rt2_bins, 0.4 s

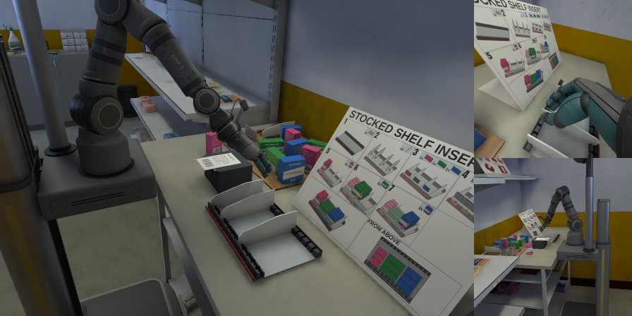R 417 -262 121, 55 6 -83, 2 -100 -7, 14, tips 13 26 105, 18 53 105, 3 53 106. Base. Camera 45 -867 495, 39 81 -44, 90 -43 3

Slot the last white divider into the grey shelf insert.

0 180 199 131 135 129 127 211 128 128 128 128 128 128 128 128 128 128 128 128
